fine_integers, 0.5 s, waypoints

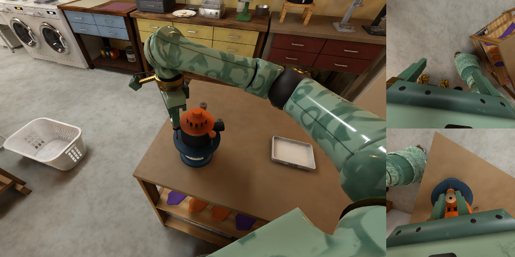R 480 -121 210, 0 0 -100, 100 -5 0, 24. L 404 402 358, 0 0 -100, 0 -100 0, 110. Base. Head -23 48. Camera 122 -31 572, 61 -26 -74, -39 -92 0
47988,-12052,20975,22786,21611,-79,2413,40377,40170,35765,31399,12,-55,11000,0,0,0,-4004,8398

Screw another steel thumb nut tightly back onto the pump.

47986,-12039,20297,27197,15750,-89,0,40386,40159,35767,31398,12,-56,11000,-3,-4,1,-3997,8396
